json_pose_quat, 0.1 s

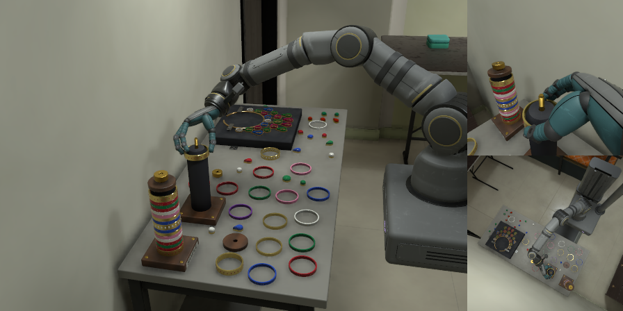R 609 27 184, -22 71 -67, 92 37 10, 49, tips 13 8 105, 17 65 105, 3 76 105. Base. Camera 262 980 709, 23 -85 -48, -97 -24 -4
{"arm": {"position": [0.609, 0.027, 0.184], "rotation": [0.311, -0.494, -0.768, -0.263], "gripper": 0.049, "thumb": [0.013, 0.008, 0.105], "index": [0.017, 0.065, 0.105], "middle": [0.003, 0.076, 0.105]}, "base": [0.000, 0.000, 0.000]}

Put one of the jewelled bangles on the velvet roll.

{"arm": {"position": [0.609, 0.027, 0.123], "gripper": 0.036, "thumb": [0.013, 0.012, 0.105], "index": [0.017, 0.067, 0.105], "middle": [0.004, 0.069, 0.105]}, "base": [0.000, 0.000, 0.001]}
